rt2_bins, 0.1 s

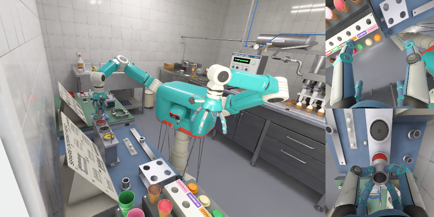R 472 -380 273, 1 0 -100, 43 -90 0, 29, tips 0 -21 123, 21 0 122, 0 22 123, -21 0 122. L 391 322 418, 0 0 -100, 0 -100 0, 126, tips 0 73 123, 73 0 123, 0 -73 123, -73 0 123. Base. Camera 1000 534 736, -73 -55 -39, -63 77 8

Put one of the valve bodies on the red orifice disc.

0 128 128 125 128 128 128 226 128 128 128 128 128 128 128 128 128 128 128 128 128 128 128 128 128 128 0 128 128 128 128 128 128 128 128 128 128 128 128 128 128 128
